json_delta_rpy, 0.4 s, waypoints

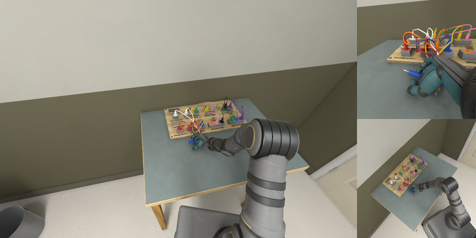R 482 169 0, -12 72 -68, 98 18 1, 12, tips 14 22 90, 14 57 91, 5 37 61. Base. Camera 19 170 655, 69 10 -71, 15 -99 0

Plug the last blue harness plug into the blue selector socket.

{"arm": {"position": {"x": 4.3, "y": 2.1, "z": -2.2}, "rotation": {"roll": 0.0, "pitch": 0.2, "yaw": 0.1}, "thumb": {"thumb_x": -0.5, "thumb_y": 0.1, "thumb_z": -0.3}, "index": {"index_x": 0.0, "index_y": -0.1, "index_z": 0.8}, "middle": {"middle_x": -1.0, "middle_y": 0.4, "middle_z": 2.1}}, "base": {"forward": 0.0, "left": 0.1, "turn_left": 0.0}}
